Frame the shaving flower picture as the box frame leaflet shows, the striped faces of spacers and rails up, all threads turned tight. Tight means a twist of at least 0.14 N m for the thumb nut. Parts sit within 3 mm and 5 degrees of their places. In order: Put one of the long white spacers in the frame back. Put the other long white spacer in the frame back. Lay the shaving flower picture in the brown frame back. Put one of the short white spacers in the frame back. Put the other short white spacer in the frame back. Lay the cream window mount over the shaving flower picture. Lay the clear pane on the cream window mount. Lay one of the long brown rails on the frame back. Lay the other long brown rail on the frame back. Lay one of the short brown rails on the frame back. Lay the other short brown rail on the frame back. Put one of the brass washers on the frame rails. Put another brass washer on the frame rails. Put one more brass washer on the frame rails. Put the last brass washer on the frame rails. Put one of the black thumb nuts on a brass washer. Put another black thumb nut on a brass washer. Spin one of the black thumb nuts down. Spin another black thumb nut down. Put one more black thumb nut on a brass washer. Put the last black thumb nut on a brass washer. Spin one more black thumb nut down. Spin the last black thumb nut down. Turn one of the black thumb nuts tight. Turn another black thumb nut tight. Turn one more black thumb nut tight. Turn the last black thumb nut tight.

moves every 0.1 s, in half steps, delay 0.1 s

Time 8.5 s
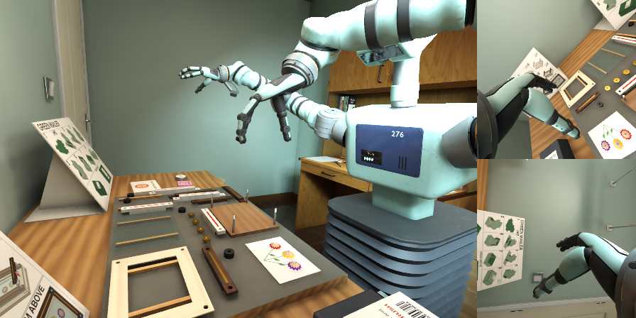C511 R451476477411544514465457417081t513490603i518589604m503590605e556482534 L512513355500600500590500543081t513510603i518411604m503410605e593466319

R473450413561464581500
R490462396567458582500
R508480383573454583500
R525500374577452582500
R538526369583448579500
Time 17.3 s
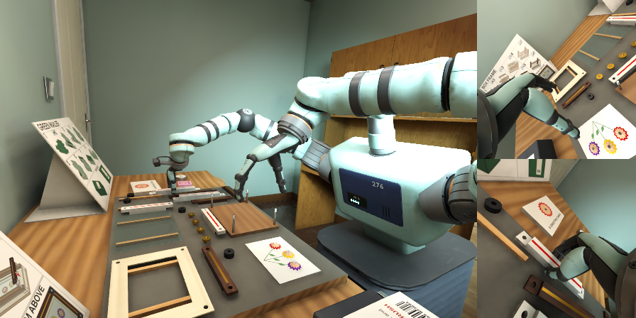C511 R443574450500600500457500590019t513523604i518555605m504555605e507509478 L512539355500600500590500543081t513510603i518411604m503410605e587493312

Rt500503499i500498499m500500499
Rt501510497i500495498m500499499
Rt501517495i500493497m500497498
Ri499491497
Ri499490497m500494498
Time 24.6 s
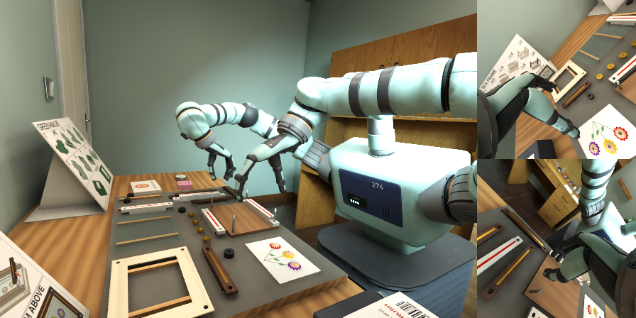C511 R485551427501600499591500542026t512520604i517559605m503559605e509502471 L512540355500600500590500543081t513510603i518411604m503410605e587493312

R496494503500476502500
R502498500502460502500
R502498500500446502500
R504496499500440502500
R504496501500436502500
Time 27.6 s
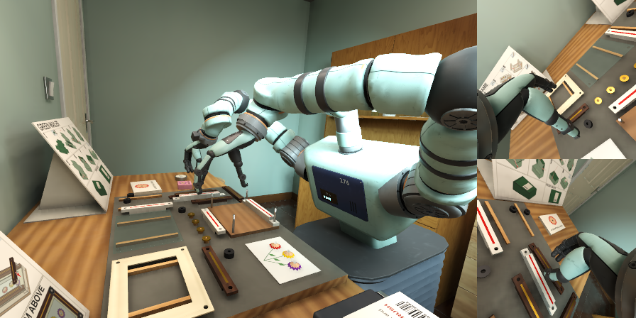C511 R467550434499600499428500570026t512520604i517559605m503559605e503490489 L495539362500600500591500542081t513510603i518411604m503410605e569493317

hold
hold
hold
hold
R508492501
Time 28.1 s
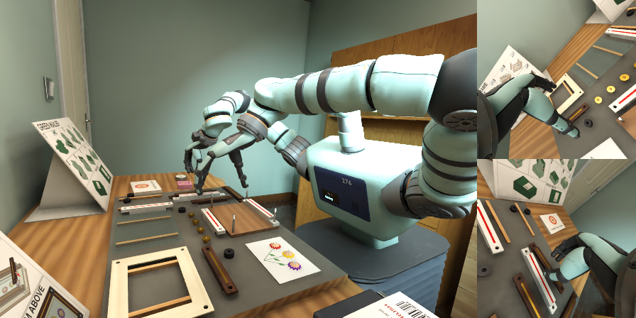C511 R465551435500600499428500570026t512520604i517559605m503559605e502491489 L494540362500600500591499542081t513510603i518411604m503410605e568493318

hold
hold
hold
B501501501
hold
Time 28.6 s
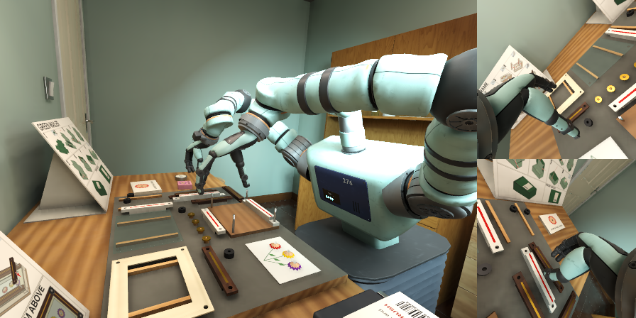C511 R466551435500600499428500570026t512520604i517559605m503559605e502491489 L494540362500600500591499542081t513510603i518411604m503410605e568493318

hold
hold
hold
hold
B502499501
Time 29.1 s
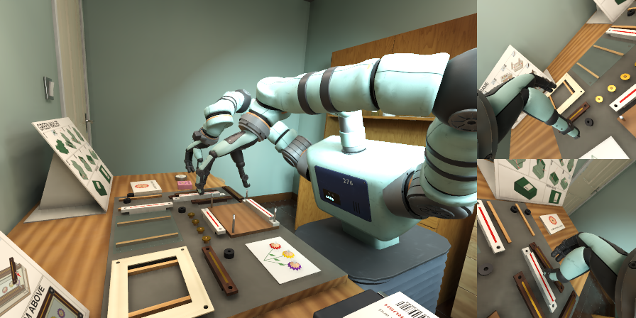C511 R466551434500600499428500569026t512520604i517559605m503559605e502491489 L494539362500600500591500542081t513510603i518411604m503410605e568493317

B504498501
hold
hold
hold
hold
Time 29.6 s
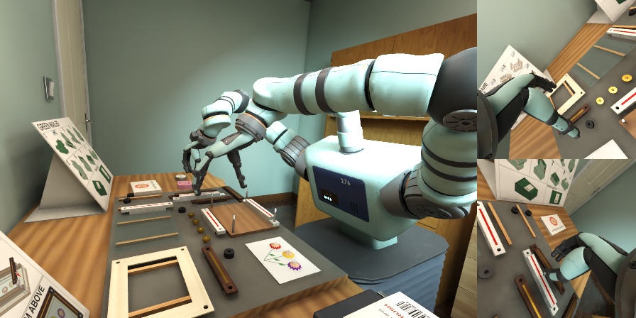C511 R464551434500600499428500569026t512520604i517559605m503559605e501491489 L493540361500600500591500542081t513510603i518411604m503410605e567493317

hold
hold
R506504489497504496500t500498500i500502500m500502500 L514504502
R514508477495508495500t500493500i500507500m500507500 L533512504
R522514464490514492500 L556520504
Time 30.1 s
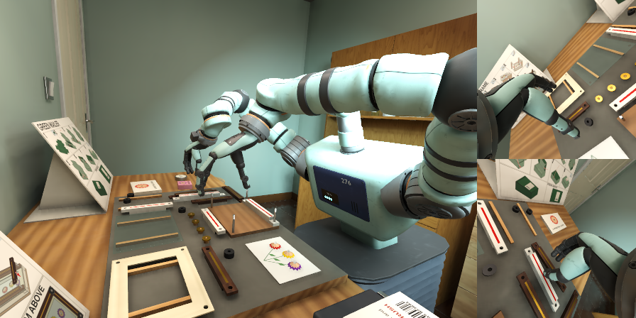C511 R466552431502600498430503572030t512518604i518561605m503561605e500491486 L496541362500600500591500542081t513510603i518411604m503410605e569493316

R528524450485520486500 L572526506
R534532437481524483500 L579532508
R538536428477528484500 L579534508
R537534433477528486500 L565526509
R534530441479524487500 L546516506
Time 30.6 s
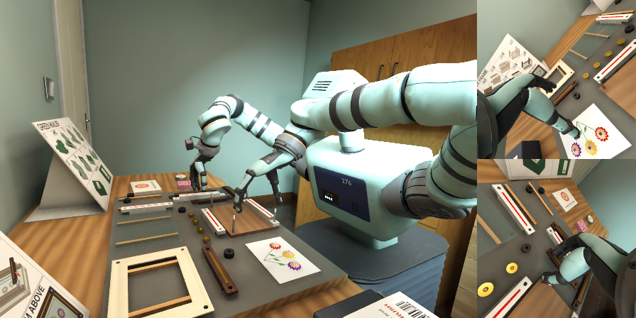C511 R474560415512597481448523582040t512513604i518566605m503566605e494496477 L514549363499600500591500542081t513510603i518411604m503410605e575494311

R527522457484516491500 L525508504
R519514470487512494500
R510506486
R504500497498502498500
hold
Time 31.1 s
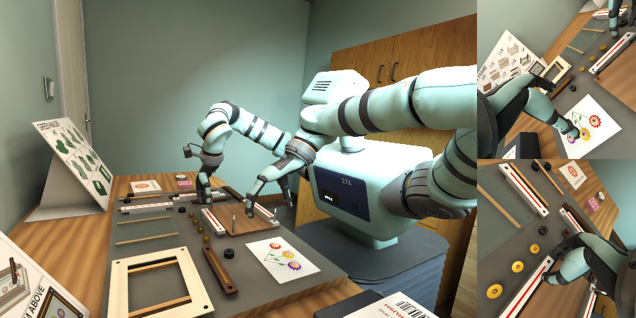C511 R479565406515594468460535585040t512513604i518566605m503566605e490503472 L518551364500600500591500542081t513510603i518411604m503410605e577494310

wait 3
R500498502 L500496502
hold
R500496502 L500498502
hold
hold
R504512501
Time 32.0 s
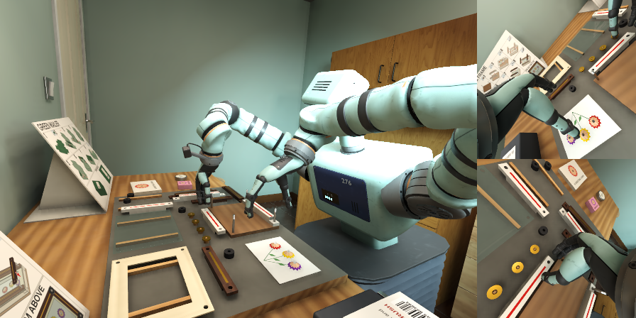C511 R479565406515594468460535585040t512513604i518566605m503566605e490503472 L518551364500600500591500542081t513510603i518411604m503410605e577494310

R506526499
R506524497
R507516493
R509508484
R512500478
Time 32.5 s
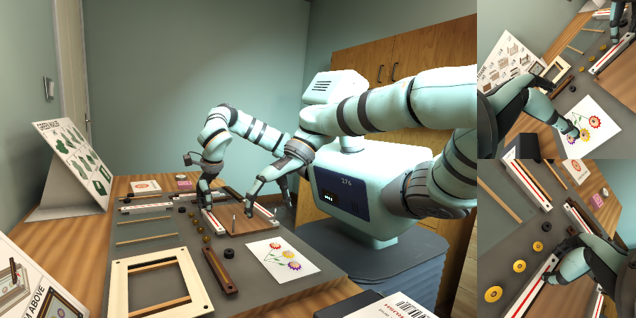C511 R480571405515594468460535585040t512513604i518566605m503566605e489506469 L518551364500600500591500542081t513510603i518411604m503410605e577494310

R514496475
R514496475
R514498475498498500500
R514498475
R514496477 L502496502
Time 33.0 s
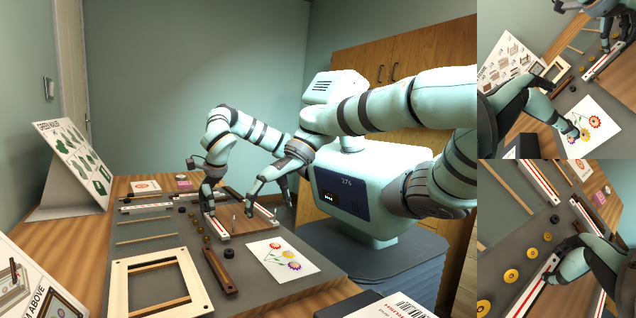C511 R483571398515594468460535585040t512513604i518566605m503566605e489506464 L518551364500600500591500542081t513510603i518411604m503410605e577494310

R514494477
R511490482
R508484490
R504472497
R500464502
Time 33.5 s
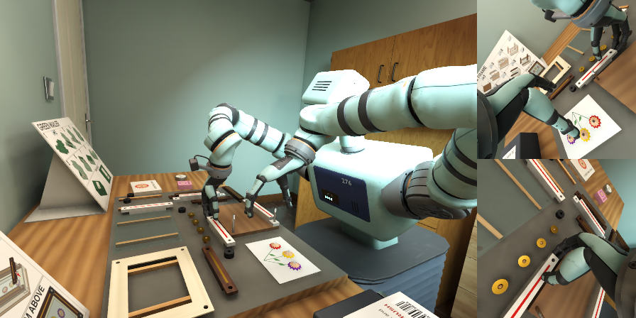C511 R485569392515594468460535584040t512513604i518566605m503566605e490504459 L518551364500600500591500542081t513510603i518411604m503410605e577494310

R501474504
hold
hold
hold
R500486514502500502500t500505500i500495500m500495500
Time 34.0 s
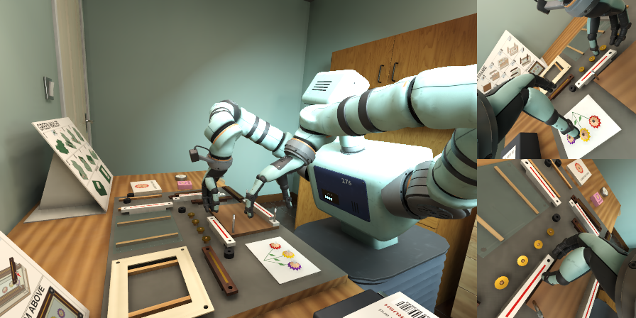C511 R485565393515593468460536584040t512513604i518566605m503566605e491503459 L518551364500600501591500542081t513510603i518411604m503410605e577494310

R497474529507502503500t501505500i500497500m500498500
R492464548509502505500t500502500m500498500
R489458565511502506500t500502500i500498500m500499500
R485470590517502507500t501508499i500494499m500496499
R481488609522504508500t500502500i500498500m500499500
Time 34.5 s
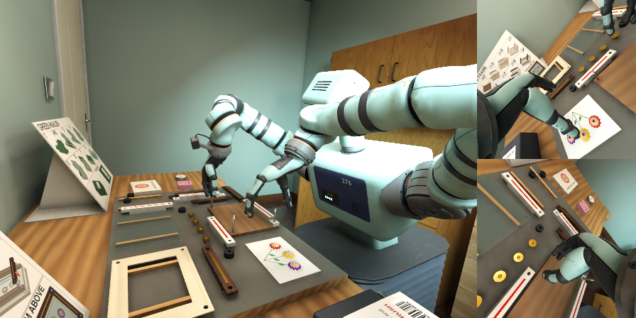C511 R482557408510597477460525588030t513518604i517561605m503562605e494496470 L518551364500600501591500542081t513510603i518411604m503410605e577494310

R478506616524504510500t501507499i500495499m500497499
R477520614524504510500t500497500i500502500m501500500
R481532601522502508500
R486538582517502507500
R490532561513502506500
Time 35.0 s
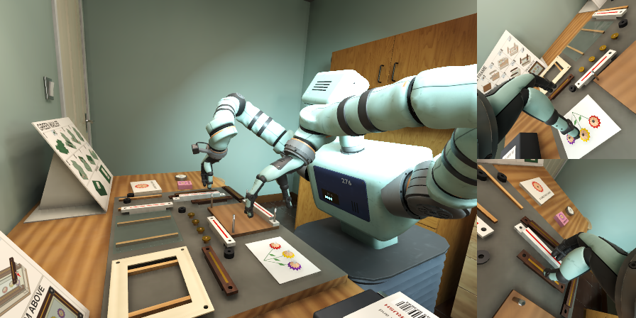C511 R476564437502600495461505592029t513519604i518560605m504561605e497496486 L518551364500600501591500542081t513510603i518411604m503410605e577494310

R495522540509502505500
R498510521m499500500
R501502508502500502500
hold
hold
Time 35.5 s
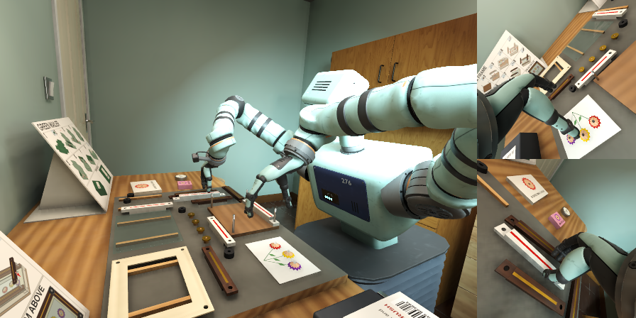C511 R475568443500600500462500592030t513518604i518561605m503561605e497497489 L518551364500600500591500542081t513510603i518411604m503410605e577494310

hold
hold
R502508500
R502520500
R502526500502500500500
R502524500t500501500i500498500m500498500
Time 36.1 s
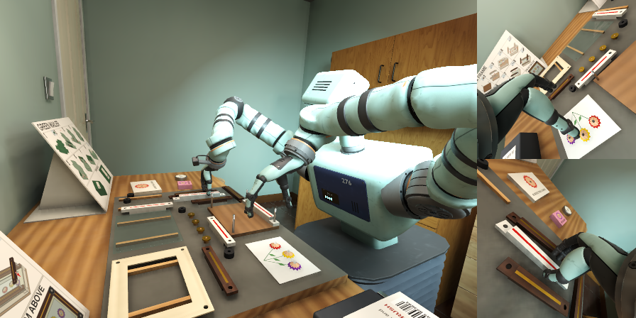C511 R475572443500600500462500592030t513518604i518561605m503561605e495499487 L518551364500600500591500542081t513510603i518411604m503410605e577494310

R502512500t500504500i500496500m500496500
hold
Ri500496500m500496500
R502498502t500503500i500496500m500496500
R502498502i500496500m500496500
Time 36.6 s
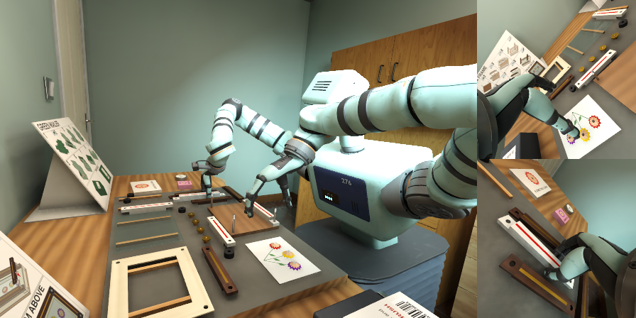C511 R475574443500600500462500592022t513522604i517556605m503556605e494500487 L518551364500600500591500542081t513510603i518411604m503410605e577494310

Rt500503500i500496500m500496500
Rt499501500i500496500m500496500
Rt500502500i500499500m501500500
Rt500509498i500496499m501499499
Rt501515495i500493497m500497498
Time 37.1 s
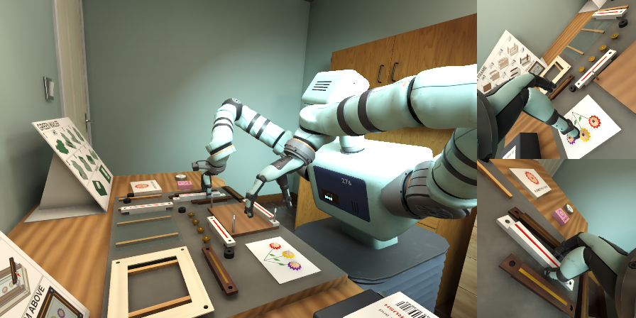C511 R475574443500600500462500592018t513522604i518553605m503553605e494500487 L518551364500600500591500542081t513510603i518411604m503410605e577494310

Rt501516495i500491497m500496498
Ri499490496m500494498
R502494500
R502480500
R504462497500496500500i500490497
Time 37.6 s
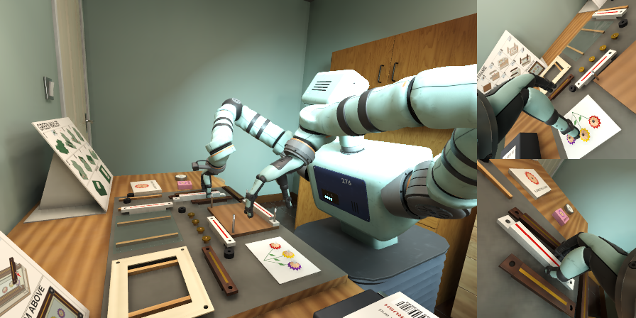C511 R475572443500600501462500593015t513525604i517552605m503553605e495499487 L518551364500600500591500542081t513510603i518411604m503410605e577494310

R509446482500478500500
R514438465500458500500
R520442450500442500500
R523452443500434500500
R522464441500430502500
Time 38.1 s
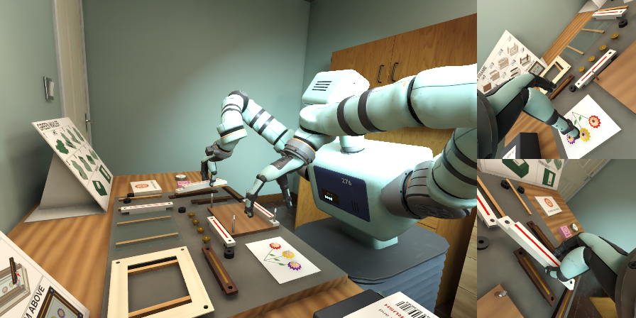C511 R479558432500600501427500569015t513525604i518552605m503553605e500491486 L518551364500600500591500542081t513510603i518411604m503410605e577494310

R521476444500430502500
R521486444500430500500
R522492441498430500500
R522496441498430500500
R521496444498430498500
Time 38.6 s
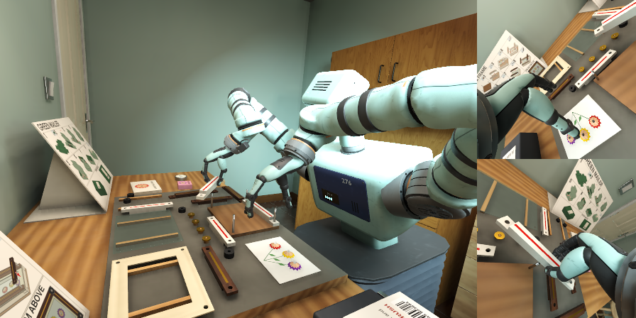C511 R484555417498600501401498515015t513525604i518552605m503553605e501490485 L518551364500600500591500542081t513510603i518411604m503410605e577494310

R521496446498432498500
R520498450498438500500
R514506463498454500500
R510510476498470498500
R506506489498486498500
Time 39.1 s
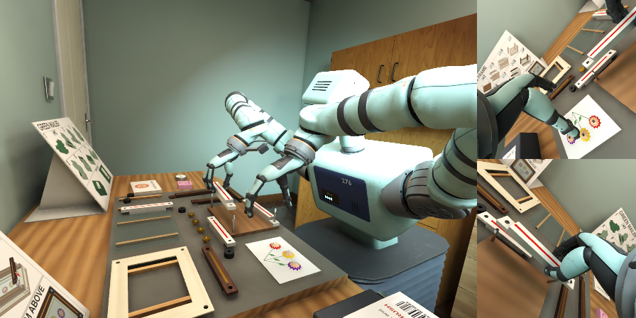C511 R488556404499600500409499459015t513525604i518552605m503553605e498494485 L518551364500600500591500542081t513510603i518411604m503410605e577494310

hold
hold
R502502502498500500500t502515496
R502508502
R501508504498498500500
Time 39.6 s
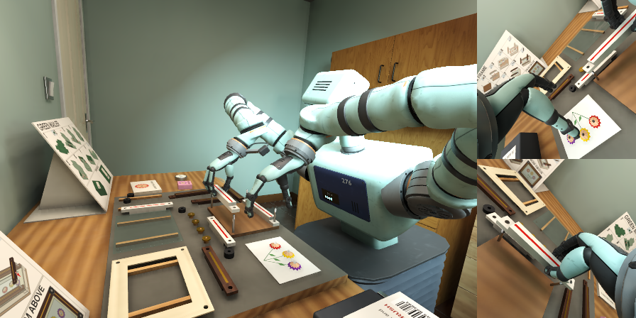C511 R489558403499600499409498458015t513525604i518552605m503553605e497494486 L518551364500600500591500542081t513510603i518411604m503410605e577494310

R501508504
R500506502498500500500
R500502500
R502500502
R502500502
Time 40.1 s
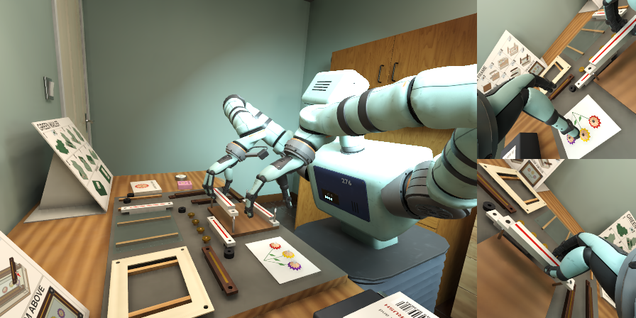C511 R488560404499600498410498457015t513525604i518552605m504553605e496496486 L518551364500600500591500542081t513510603i518411604m503410605e577494310

R502502502
R504502501
R504500499
R502500498
R502502500
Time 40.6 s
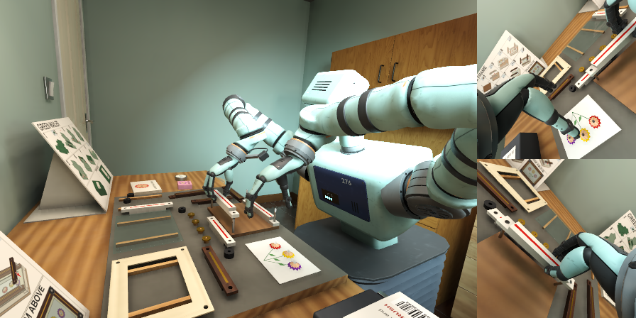C511 R488561404499600498410498457015t513525604i518552605m504553605e496496486 L518551364500600500591500542081t513510603i518411604m503410605e577494310

R500502502
R500502502
R502502502
hold
hold
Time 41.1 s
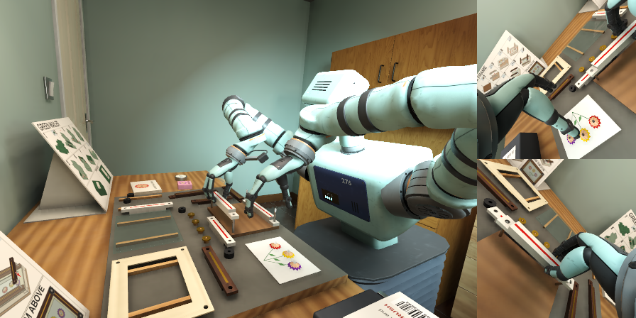C511 R488562404499600497410498457015t513525604i518552605m504553605e496497486 L518551364500600500591500542081t513510603i518411604m503410605e577494310

hold
R502510500
R502524500502500498500
R502530500
R502530500502498500500
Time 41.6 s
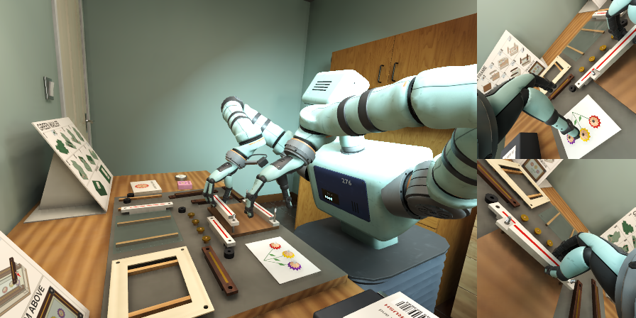C511 R488567404500600498410499457015t513525604i518552605m504553605e494499484 L518551364500600500591500542081t513510603i518411604m503410605e577494310

R502524500
R502516500
hold
hold
R502498502
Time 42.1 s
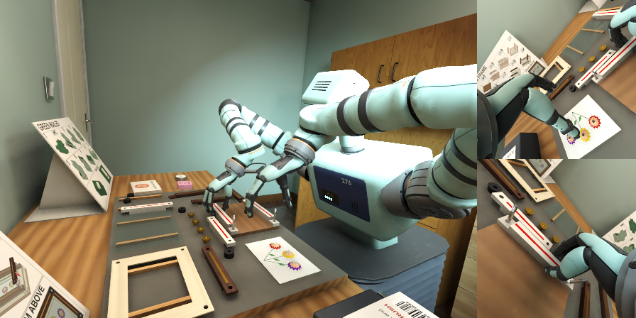C511 R488572404500600499410499456015t513525604i518552605m504553605e493500482 L518551364500600500591500542081t513510603i518411604m503410605e577494310

hold
Rt501511497i500493498m500496499
Rt500504499i500497499m500499499
Rt500499500i500501500m500501500
Rt500499500i500501500m500501500
Rt500498500i500502500m500502500
Rt500498500i500502500m500503500
R500494500t500496500i500504500m500504500
R502480500t500497500
R502462500t500498500
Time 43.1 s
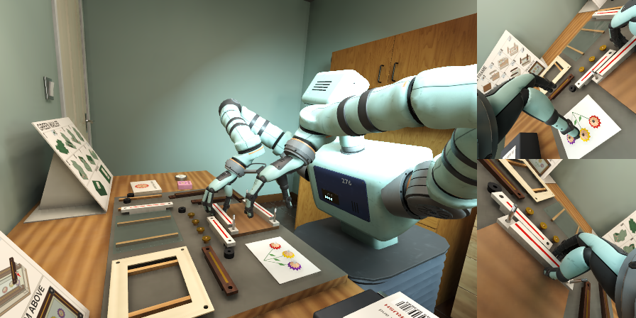C511 R488571404500600499410499456022t513521604i518556605m503556605e493501482 L518551364500600500591500542081t513510603i518411604m503410605e577494310

R502440502500500500500m500501500
R502426502e523470516
R502434502
R502448500
R502472500
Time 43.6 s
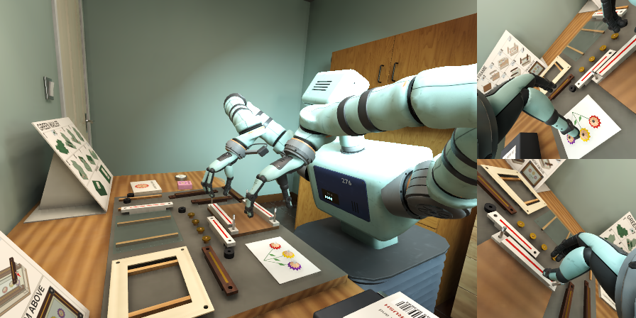C511 R488557404500600499410499456026t513520604i518558605m503559605e498494487 L518551364500600500591500542081t513510603i518411604m503410605e577494310

R502490500
hold
hold
B499499500
B492494500
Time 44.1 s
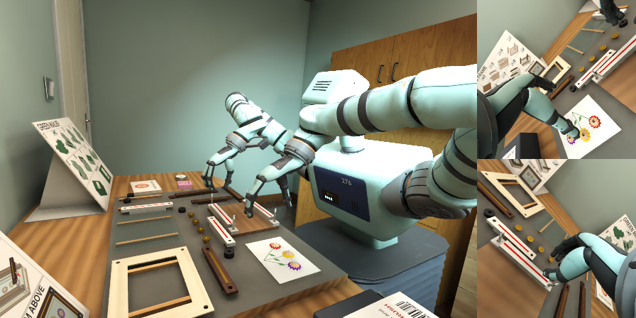C511 R488553403500600499410500456026t513520604i518558605m503559605e499493487 L518551364500600500591499542081t513510603i518411604m503410605e577494310

B481485500
B472477500
B470474500
L504496510498500500500 B475478500
B486488500
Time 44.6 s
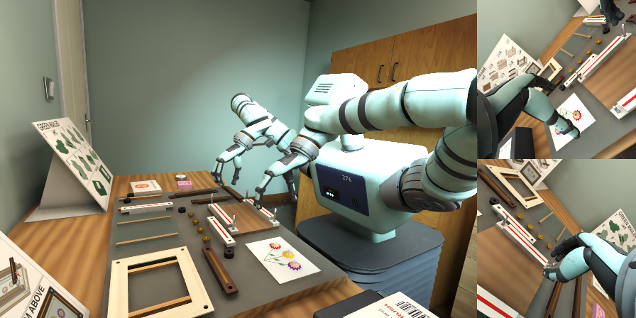C511 R496553419499600498410499456026t513520604i518558605m503559605e506493503 L526550380500600500591500542081t513510603i518411604m503410605e584494326

L493506485
hold
hold
hold
hold
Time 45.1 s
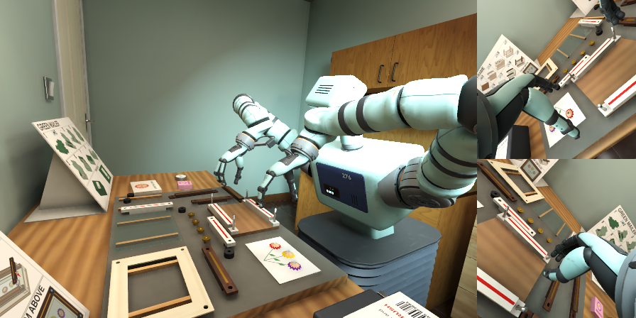C511 R496554419500600500410500456026t513520604i518558605m503559605e506493504 L525552380501600501591499542081t513510603i518411604m503410605e584494327

hold
hold
hold
hold
R495494515t500499500i500501500m500501500 L499500496501500496500t500499500i500501500m500501500
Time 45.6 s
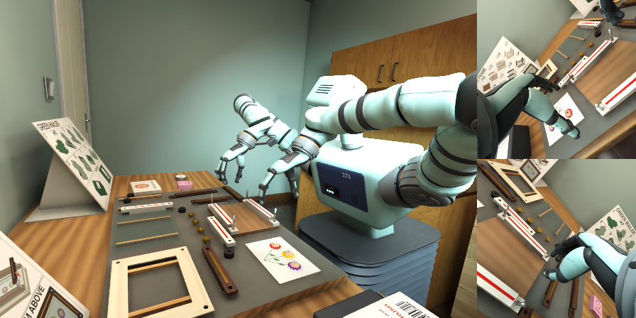C511 R496554420500600499410500456026t513520604i518558605m503559605e506493504 L526551381500600500591500542081t513510603i518411604m503410605e584494327

R483492531t500494500i500506500m500506500 L498502490503500491500t500494501i500506501m500507500
R470492548 L494504487505500491500t500489501i500512501m500512500
R458490562502502500500 L493506485506500489500t500485501i500514501m500512500
R457488565504512497500 L490508479505500485500t500487500i500512500m500512500
R463490555503526495500 L488512476507500481500t500488500i500511500m500512500
